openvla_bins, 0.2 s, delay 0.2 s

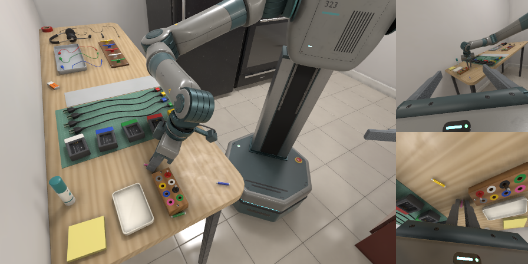R -133 94 619, -48 58 65, -16 67 -72, 16. L 382 49 415, -99 -8 11, 13 -62 78, 128. Camera 514, 6 -72 -69

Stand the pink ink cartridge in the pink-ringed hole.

128 127 128 128 128 128 1 128 128 128 128 128 128 255
